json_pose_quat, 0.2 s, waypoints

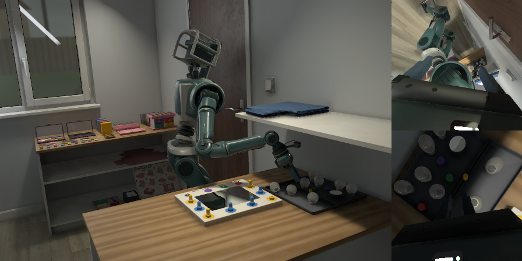R 359 -608 71, 46 -25 -85, -46 -89 1, 24. L 101 362 418, 14 -57 -81, 84 -37 40, 110. Base. Camera -273 -1961 618, 14 97 -21, 99 -15 -6
{"right": {"position": [0.359, -0.608, 0.071], "rotation": [0.070, 0.935, -0.228, 0.262], "gripper": 0.024}, "left": {"position": [0.101, 0.362, 0.418], "rotation": [0.293, 0.822, 0.479, -0.087], "gripper": 0.110}, "base": [0.000, 0.000, 0.000]}

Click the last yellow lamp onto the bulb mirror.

{"right": {"position": [0.376, -0.644, 0.062], "rotation": [0.101, 0.903, -0.343, 0.239]}, "left": {"rotation": [0.290, 0.826, 0.475, -0.092]}, "base": [0.001, 0.000, 0.000]}
